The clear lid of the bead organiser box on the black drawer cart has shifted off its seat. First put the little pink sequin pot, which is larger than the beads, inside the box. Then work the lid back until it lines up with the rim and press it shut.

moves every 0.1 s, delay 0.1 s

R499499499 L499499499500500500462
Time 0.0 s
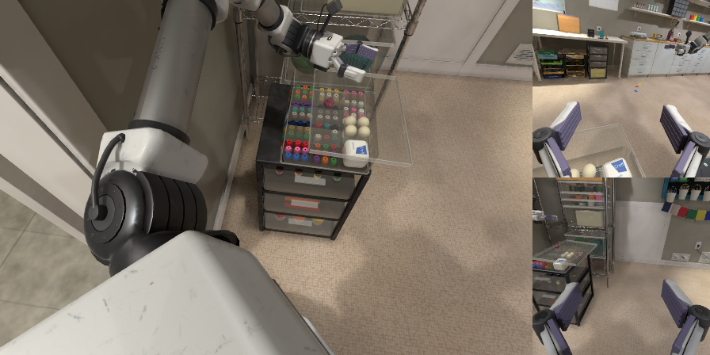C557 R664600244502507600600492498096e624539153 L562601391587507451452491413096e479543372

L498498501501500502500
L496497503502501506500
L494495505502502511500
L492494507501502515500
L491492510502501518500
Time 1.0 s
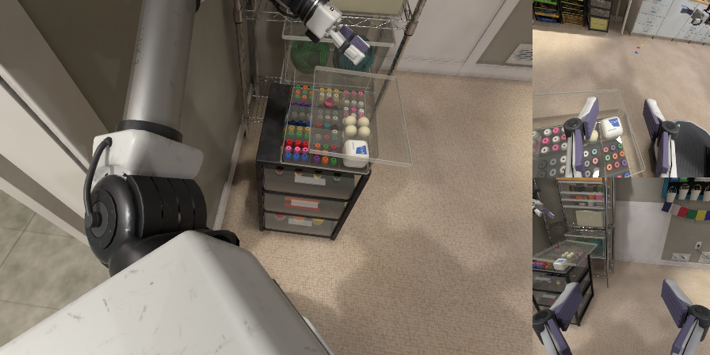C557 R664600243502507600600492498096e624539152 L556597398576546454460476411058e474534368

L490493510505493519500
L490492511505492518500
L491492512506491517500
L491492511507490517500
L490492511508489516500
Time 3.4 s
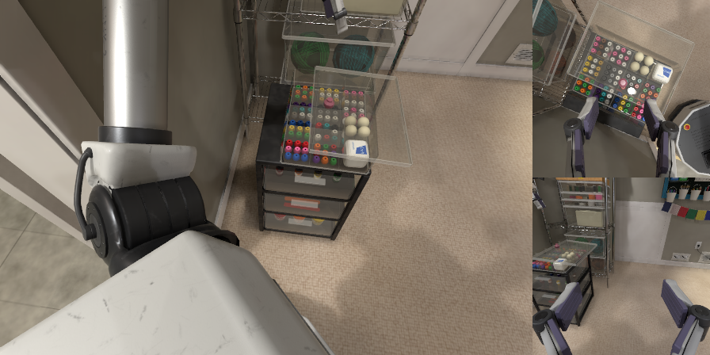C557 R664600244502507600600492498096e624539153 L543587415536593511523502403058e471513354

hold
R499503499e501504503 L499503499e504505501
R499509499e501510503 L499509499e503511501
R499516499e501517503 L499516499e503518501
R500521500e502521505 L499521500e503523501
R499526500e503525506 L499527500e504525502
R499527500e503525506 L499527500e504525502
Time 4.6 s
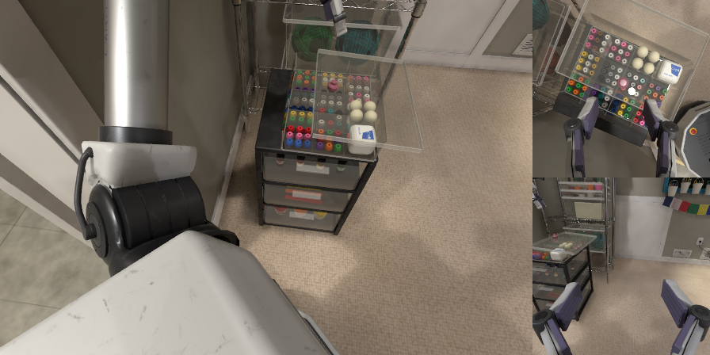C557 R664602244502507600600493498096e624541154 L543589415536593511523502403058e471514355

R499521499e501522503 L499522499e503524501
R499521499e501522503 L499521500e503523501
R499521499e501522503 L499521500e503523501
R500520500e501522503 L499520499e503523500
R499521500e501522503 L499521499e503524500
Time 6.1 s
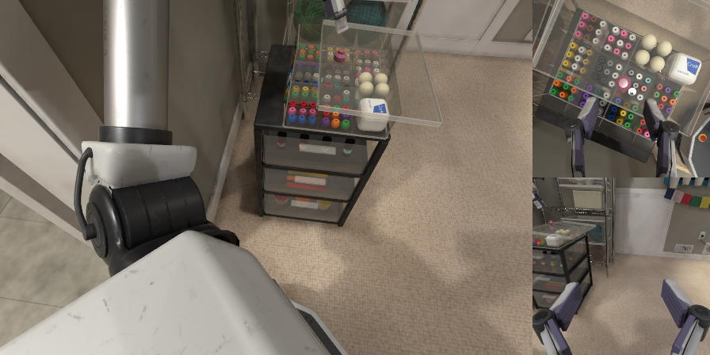C557 R664601244502507600600492498096e624539153 L543587415536593511522502403058e471513354

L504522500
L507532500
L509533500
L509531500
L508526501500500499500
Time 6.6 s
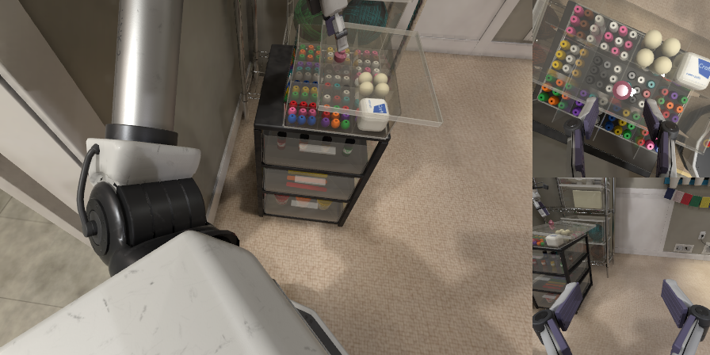C557 R664601244502507600600492498096e624539153 L547600415536593510522502403058e476516357

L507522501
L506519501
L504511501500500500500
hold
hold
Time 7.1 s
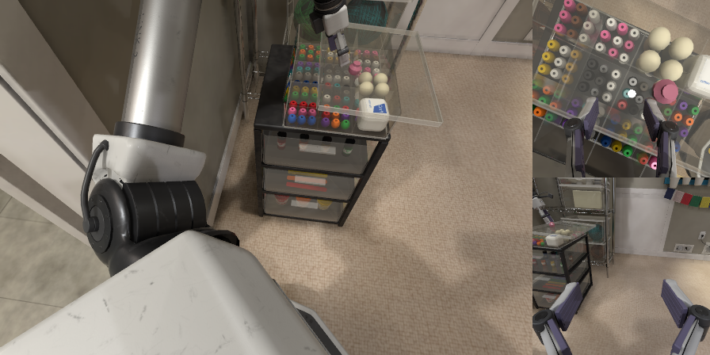C557 R664601244502507600600493498096e624539153 L550609416536593510522502403058e482521360

hold
hold
L498488499
L498478496500499500500
L502475483500495500500
L508482470501491500500
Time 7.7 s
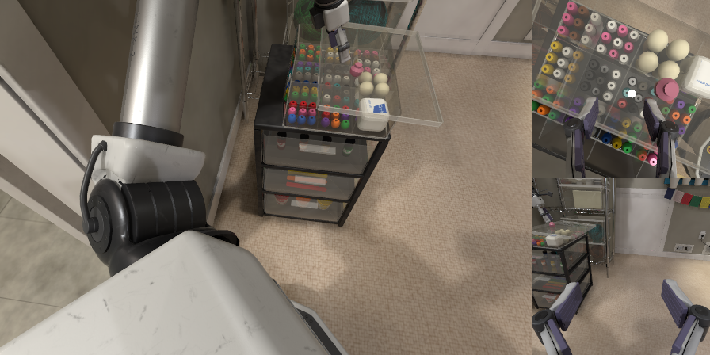C557 R664601244502507600600492498096e624539153 L550604415536593510523502403058e480517357

L512491464501490500500
L513500467501491500500
L512510479500493499500
L510517491
L508521499
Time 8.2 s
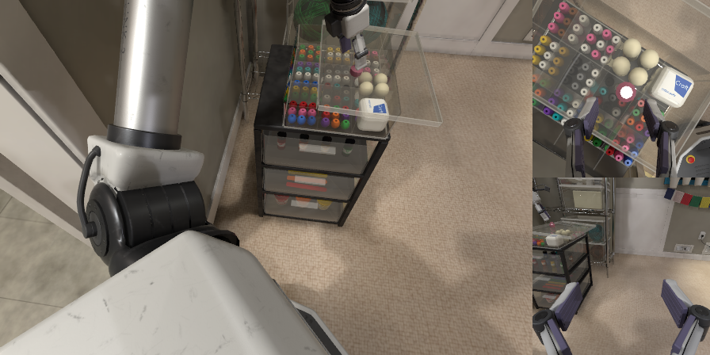C557 R664601244502507600600493498096e624539153 L556603401534592517538503407058e485511351

L506520502499500500500
L503512502
hold
hold
hold
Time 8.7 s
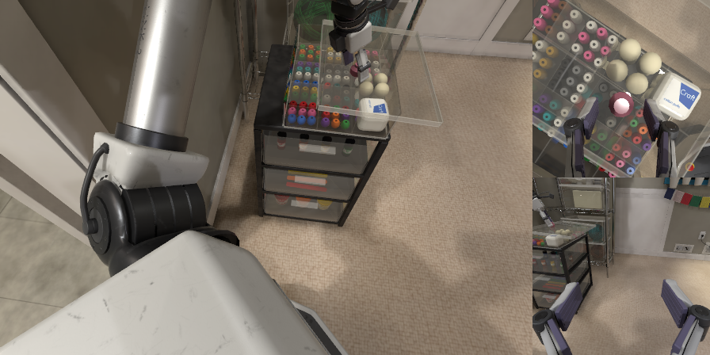C557 R664601244502507600600493498096e624539153 L558609401534593517538502408058e489513352

hold
L500499500500500500468
hold
hold
hold
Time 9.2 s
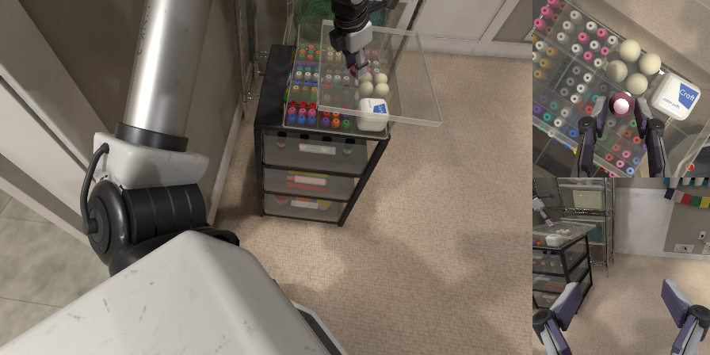C557 R664601244502507600600493498096e624539153 L558609401534593517538503408031e489513352

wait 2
L498492500500500500493
L497479501500500500504
L490474510500504499500
L479482526500509499500
L469494541499514499500
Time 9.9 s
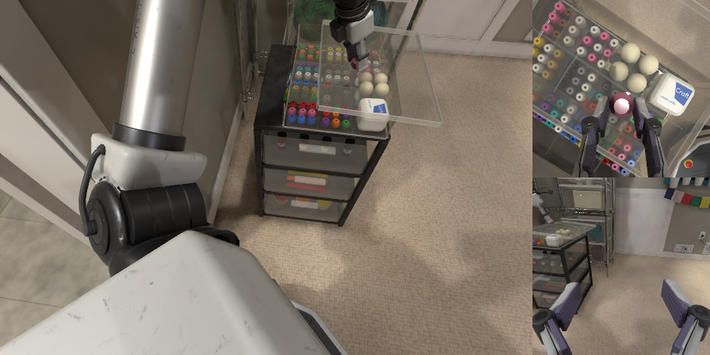C557 R664601244502507600600493498096e624539153 L556602404535592515534503406030e482513354

L465501547499515499500
L464503547500516499500
L465503545500515499500
L469502540500514499500
L475502533500511499500
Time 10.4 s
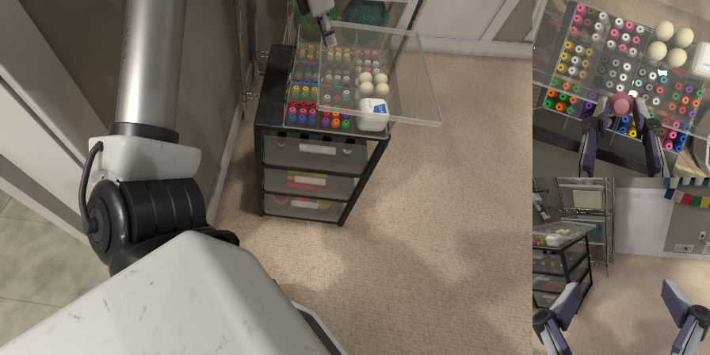C557 R664601244502507600600492498096e624539153 L539602426540592503509500400030e474527365

L483501521501507500500
L492500509
L498499502501501500500
hold
hold
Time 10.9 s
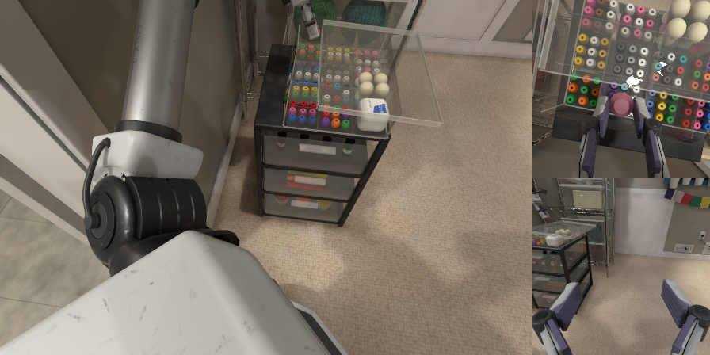C557 R664601244502507600600492498096e624539153 L534603434541591500500500400030e475532367

hold
L499499499
L499505499
L499517499500500501500
L499527499
L499532500
L499531499
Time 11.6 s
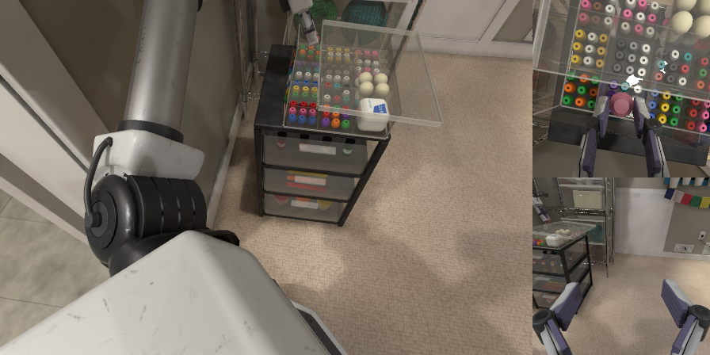C557 R664601244502507600600492498096e624539153 L534611434540592500500500400030e476535369

L499529499
L499524499
L499518500
L499514499
L500512499
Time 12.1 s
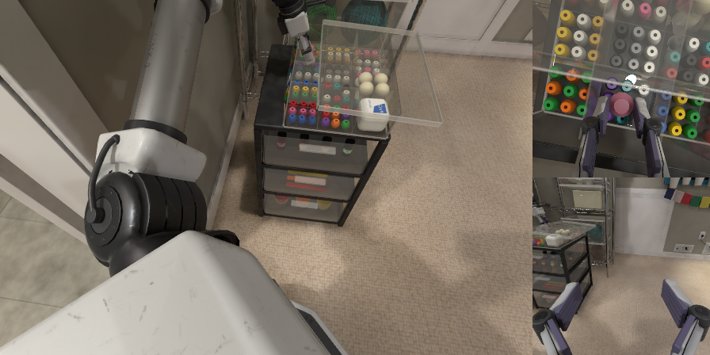C557 R664601244502507600600492498096e624539153 L533623434540592500500500400030e478541371

L500510499
hold
L499500499500500500510
L499500499499500500508
hold
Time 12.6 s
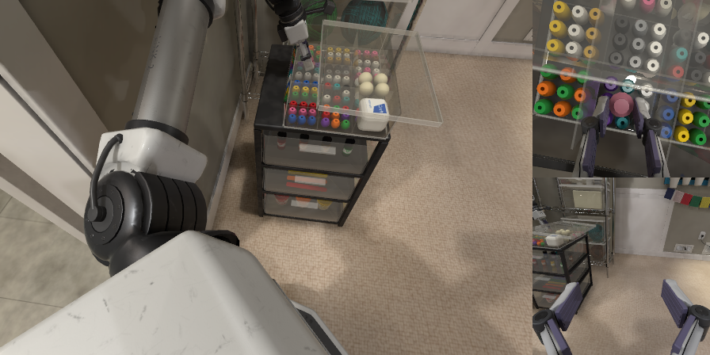C557 R664601244502507600600492498096e624539153 L534627434540592500500500400038e478542371

hold
hold
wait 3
L500498499
hold
hold
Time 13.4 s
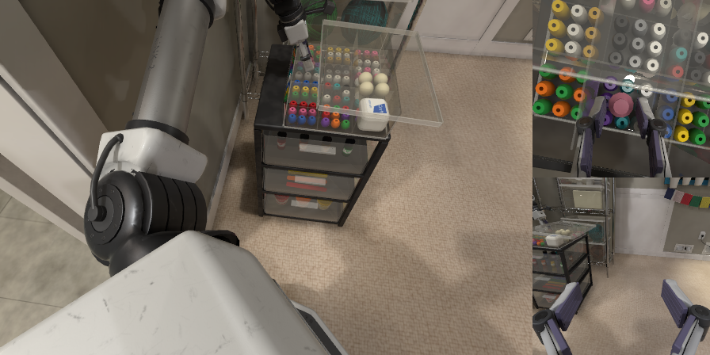C557 R664601244502507600600492498096e624539153 L534627434540592499500499400039e479542371

hold
L500486500
L500472500
L500459500
L500456498501500500461
L503454498502501501500
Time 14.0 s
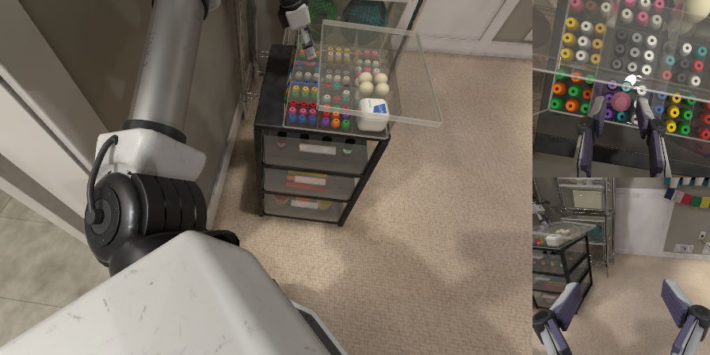C557 R664601244502507600600492498096e624539153 L534613434540591500500500400038e476536369

L510457496503502502500
L525471492507505504500
L539487488511509506500
L547499486514511507500
L549503486515511508500
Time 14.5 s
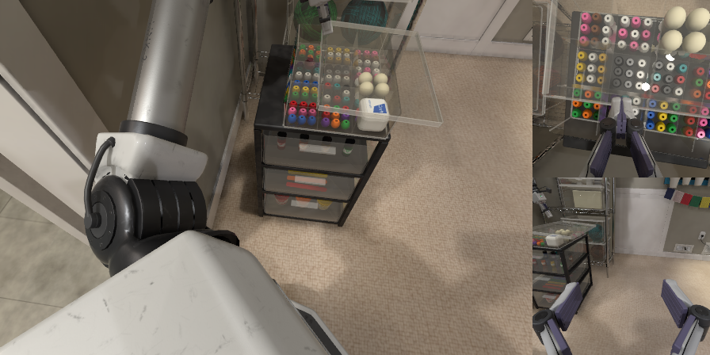C557 R664601244502507600600492498096e624539153 L545601431535593507491511401000e482528364

L549504485515511507500
L549503486515511507500
L549503485515511507500
L548504486515510507500
L548504486515511507500
